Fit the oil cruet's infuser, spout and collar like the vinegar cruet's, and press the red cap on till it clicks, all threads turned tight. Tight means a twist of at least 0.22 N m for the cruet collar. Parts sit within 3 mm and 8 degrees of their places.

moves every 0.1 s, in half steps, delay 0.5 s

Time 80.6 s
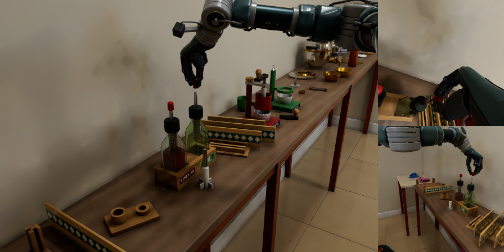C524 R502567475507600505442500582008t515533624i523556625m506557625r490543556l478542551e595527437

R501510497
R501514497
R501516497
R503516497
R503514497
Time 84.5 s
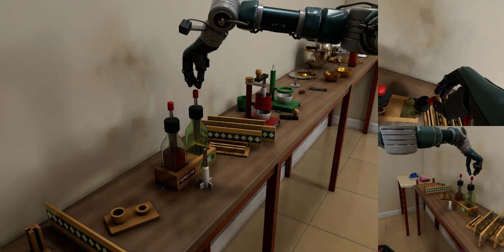C524 R503567474500600500442500581009t515535624i523560625m506557626r490540566l478539559e598529436

R501504497t500507498i499498499m500496498r500500499l501500499
R501510497t501512496i499495498m500494497r500500497l501500497
R501514497t501511496i499495498
R501516497t500503499i500499500m500498499r500500497l501500497
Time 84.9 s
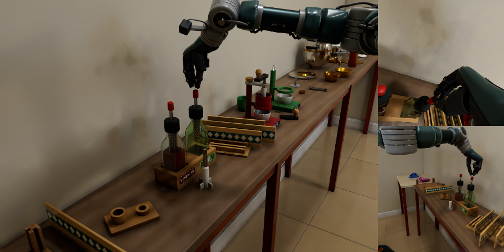C524 R503567474500600500442500581000t515540625i524554625m506551626r490540566l478539559e598529436

R501520497r500500497l500500497
R501526497t500506498i499498499m499496499r500501498l500501498e502506499
R502528499e504506499
R502532499r500501499l500501500e504504499
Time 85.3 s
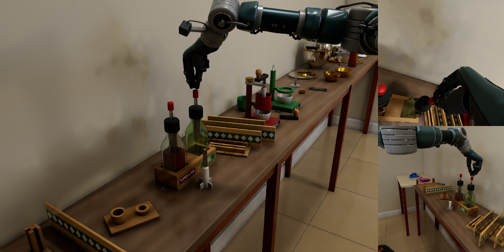C524 R503569474500600500442500581000t516543624i523552625m506550625r490540565l479539558e598528436

Re504502499
hold
R500532500
hold
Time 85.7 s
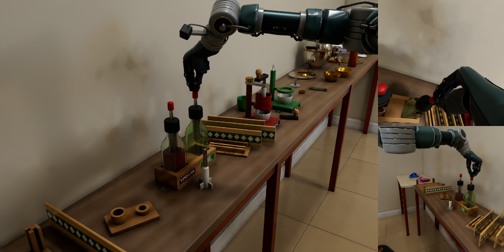C524 R503570474499600501442499581000t516543624i524553625m506549624r490540561l479539555e598529436

hold
R502524499
R502516499
R502504499499502498500t500501499i500501500m500502500r500500502l500500501
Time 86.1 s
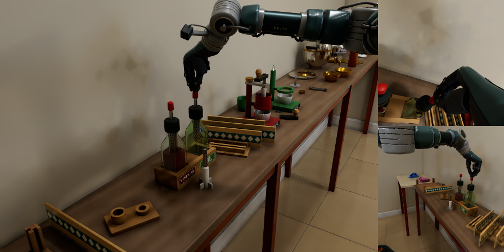C524 R503570474499600501441498581000t515543624i523553625m506549624r490541560l479540555e598529436

R501492497t500492500i501508500m501511501r500499503l500499503
R500484496t499486501i501510500m500513501r500498503l500499504
R500480494t499486501i500510501m500513501r500499503l501499504
Ri500506500m500508500l500500502
Rt500497500i500503500l500500501
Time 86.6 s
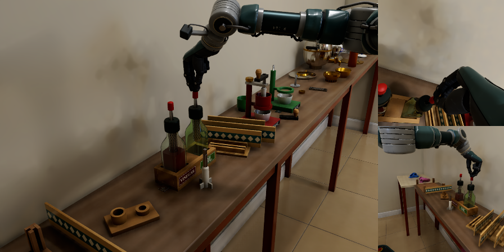C524 R503570474499600500441499581000t515543624i523553625m506548625r490541560l479540555e598529436

R503498497r500501501
hold
R501496497t500498500i500502500m500502500
R501486497t500493500i500508500m500507500
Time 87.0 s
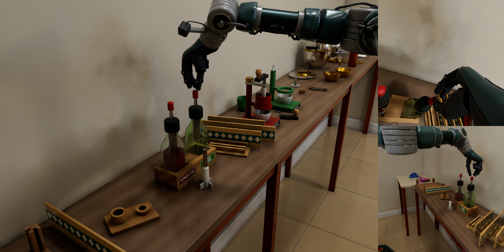C524 R502568474500600500442500581015t515531625i524562625m506561625r490539564l479539559e598529436

R505474496t500487500i500513500m500513500
R515452488t500484500i500516500m500516500e506508498
R530436478t500488500m500512500e513516495
R546438465i500506500e524524491
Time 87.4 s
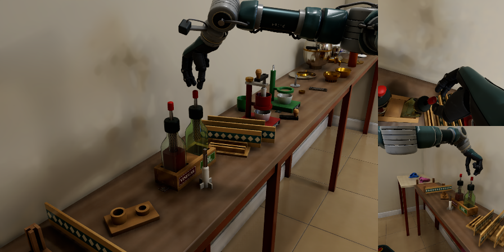C524 R503567474500600500442500582022t515528625i524565625m506565625r490540566l478539560e598529436

R556452457e535526486
R548470464e525524488
R533482474
R515492488
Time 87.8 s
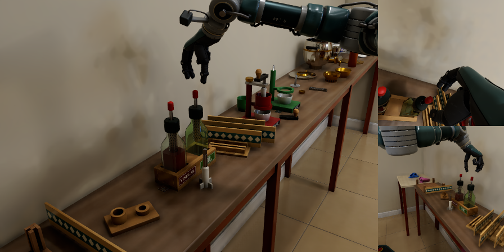C524 R504561473500600500442500582052t515514625i524581625m506581625r490540566l478539560e598529436

hold
hold
hold
hold
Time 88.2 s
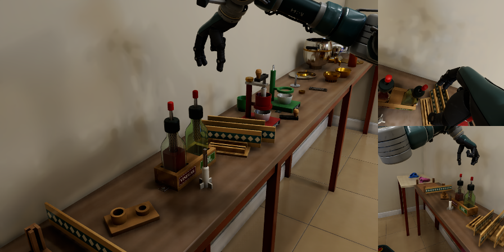C524 R514552466499600501442499582059t515510625i524584625m506584625r490540566l478539560e604534434

hold
hold
hold
hold
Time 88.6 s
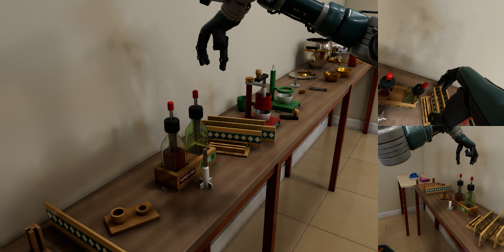C524 R515551465500600500442500582059t515510625i524584625m506584625r490540566l478539560e605535433

hold
hold
hold
hold
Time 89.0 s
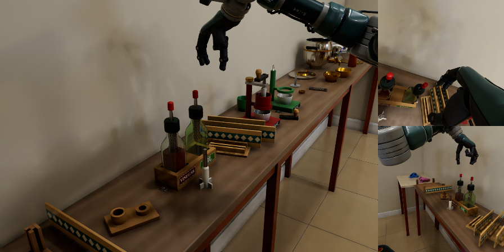C524 R515551465500600500442500582059t515510625i524584625m506584625r490540566l478539560e605535433

hold
hold
hold
hold
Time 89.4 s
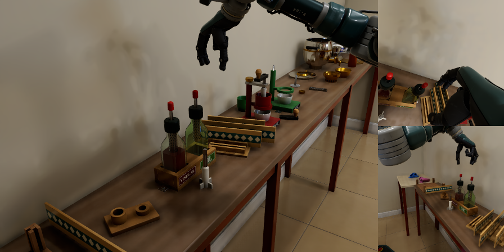C524 R515551465500600500442500582059t515510625i524584625m506584625r490540566l478539560e605535433

done
